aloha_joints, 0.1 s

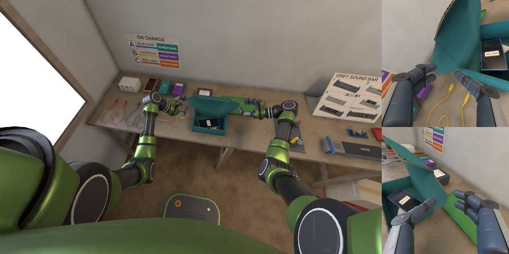R joints 18 29 67 62 -108 2, 704 -209 201, 65 64 -41, 75 -61 24, 34, tips 0 -26 146, 12 25 147, -12 25 147. L joints 8 15 91 43 -99 -3, 670 140 186, 74 -51 -44, -66 -41 -63, 34, tips 0 26 146, 12 -25 147, -12 -25 146. Torso joints 683. Base. Camera 102 11 874, 51 9 -86, 17 -99 0
[0.134, 0.263, 1.584, 0.744, -1.725, -0.056, 0.27, 0.000, 0.026, 0.146, 0.012, -0.025, 0.147, -0.012, -0.025, 0.146, 0.317, 0.499, 1.175, 1.090, -1.885, 0.039, 0.27, 0.000, -0.026, 0.146, 0.012, 0.025, 0.147, -0.012, 0.025, 0.147, 0.683, 0.000, 0.000, 0.000]

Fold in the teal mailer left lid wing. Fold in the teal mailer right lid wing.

[0.213, 0.428, 1.324, 0.996, -1.834, 0.112, 0.27, 0.000, 0.026, 0.146, 0.012, -0.025, 0.146, -0.012, -0.025, 0.146, 0.318, 0.498, 1.175, 1.091, -1.885, 0.039, 0.27, 0.000, -0.026, 0.146, 0.012, 0.026, 0.147, -0.012, 0.026, 0.147, 0.683, 0.000, 0.000, 0.000]
